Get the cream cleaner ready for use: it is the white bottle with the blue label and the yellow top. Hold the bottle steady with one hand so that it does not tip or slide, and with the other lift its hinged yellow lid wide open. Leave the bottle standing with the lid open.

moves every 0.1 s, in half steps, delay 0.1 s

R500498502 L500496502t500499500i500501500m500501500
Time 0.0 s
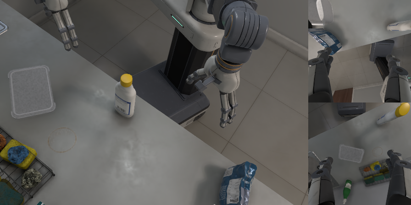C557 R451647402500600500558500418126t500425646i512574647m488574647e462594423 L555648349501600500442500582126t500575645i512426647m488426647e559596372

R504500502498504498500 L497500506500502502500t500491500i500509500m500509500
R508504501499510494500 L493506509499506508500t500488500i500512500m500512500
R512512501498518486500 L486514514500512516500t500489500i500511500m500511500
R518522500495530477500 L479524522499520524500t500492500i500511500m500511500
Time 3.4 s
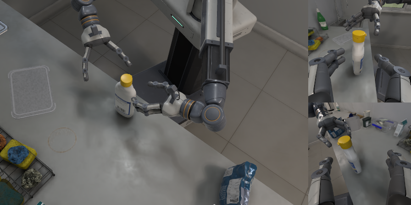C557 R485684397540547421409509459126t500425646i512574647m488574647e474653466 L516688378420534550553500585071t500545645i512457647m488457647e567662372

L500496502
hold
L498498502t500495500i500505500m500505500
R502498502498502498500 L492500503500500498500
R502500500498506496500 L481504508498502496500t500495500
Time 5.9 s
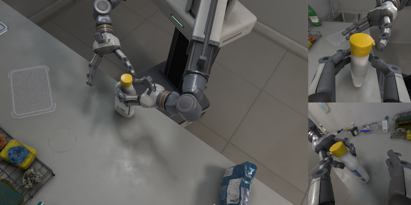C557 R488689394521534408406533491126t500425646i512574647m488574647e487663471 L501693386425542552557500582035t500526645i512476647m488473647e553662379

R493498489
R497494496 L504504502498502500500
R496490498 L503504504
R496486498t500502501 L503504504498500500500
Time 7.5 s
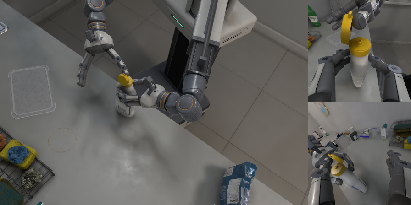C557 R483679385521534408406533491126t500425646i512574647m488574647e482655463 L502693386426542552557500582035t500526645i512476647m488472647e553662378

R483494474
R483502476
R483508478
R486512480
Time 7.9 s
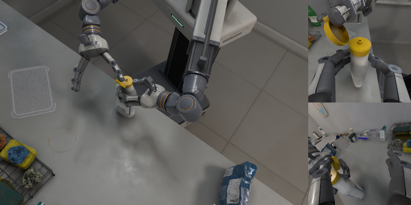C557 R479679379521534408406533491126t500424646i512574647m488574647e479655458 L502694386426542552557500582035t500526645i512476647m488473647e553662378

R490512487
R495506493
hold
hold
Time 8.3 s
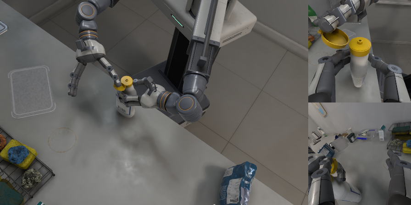C557 R477681376520534408406533491126t500424646i512574647m488574647e477657454 L502693386426542552557500582035t500526645i512476647m488473647e553662378

R500496502 Lt500480493i500518494m500520494
R502486504 L498500504t500490498i500509498m500510498
R505474511 L498498504t500501500i500499500m500500501
R508456519 L498498502t500501500i500498500m500498500
R509442527 L502496500t500502500i500497500m500497500
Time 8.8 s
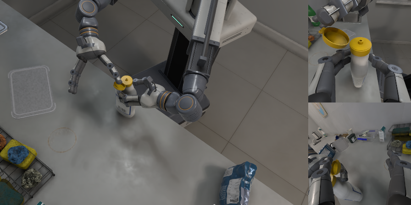C557 R478679377520534408406533491126t500425646i512574647m488574647e477655455 L502693386426542552557500582036t500527645i512475647m488472647e553662378

R506440535 L509494495t500503500i500496500m500496500
R501448538 L520490488t500508500i500490500m500492500
R497458540 L535484476t500519500i500483500m500485500
R495468542 L551480466t500520499i500482499m500484499
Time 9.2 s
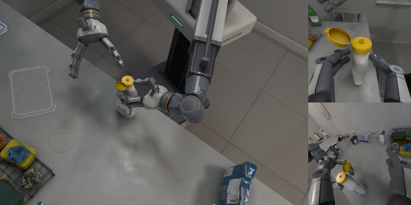C557 R479666385520534408406533491126t500425646i512574647m488574647e479645462 L505692384426542552557500582049t500533646i512468647m488466647e555661377

R493480539 L557478463t500513500i500487500
R492488531 L555478464m500494499
R493494521 L542482471i500497500
R494498513 L528486481t500499500
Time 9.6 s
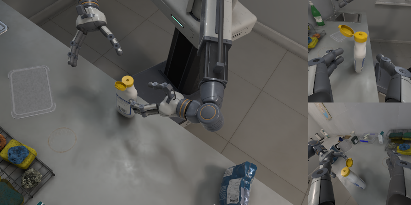C557 R477662392520534408406533491126t500425646i512574647m488574647e478642469 L516688376426542552557500582079t500549645i512453647m488453647e564658370

R497498508 L513492492
L504496498
hold
hold
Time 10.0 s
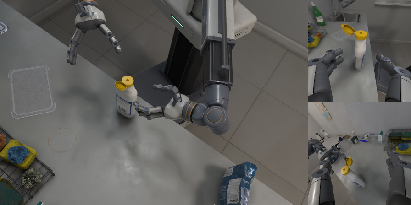C557 R476662393520534408406533491126t500425646i512574647m488574647e477642470 L519687374426542552557500582079t500549645i512452647m488452646e567657367

hold
hold
hold
hold
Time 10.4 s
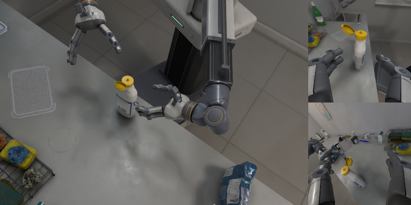C557 R476662393520534408406533491126t500425646i512574647m488574647e477642470 L519687374426542552557500582079t500549645i512452647m488452646e567657367

hold
hold
hold
hold
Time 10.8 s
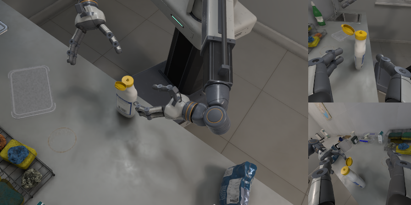C557 R476662393520534408406533491126t500425646i512574647m488574647e477642470 L519687374426542552557500582079t500549645i512452647m488452646e567657367

done
